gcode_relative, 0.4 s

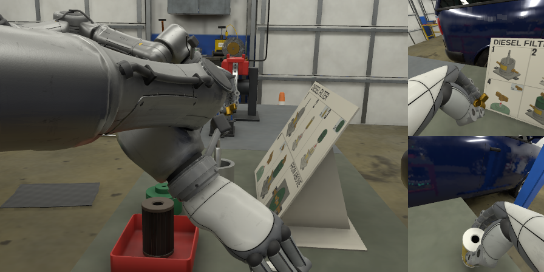R 649 -220 89, 37 25 -90, 55 -83 0, 48, tips 13 17 134, 25 81 135, 6 83 135, -11 77 131. L 649 420 190, 24 -41 -88, -86 -51 0, 12, tips 16 -34 134, 24 -63 136, 6 -61 136, -11 -56 131. Camera 539 -666 376, 4 97 -24, 100 -4 2

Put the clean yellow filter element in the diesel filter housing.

T1 G91 G1 X0.2 Y0.1 Z9.2 A0.0 B0.0 C0.0 S33.2
T1 M100 (ring) 0.0 -3.4 -0.9
T2 G91 G1 X0.0 Y0.0 Z0.0 A0.0 B0.0 C0.0 S0.5
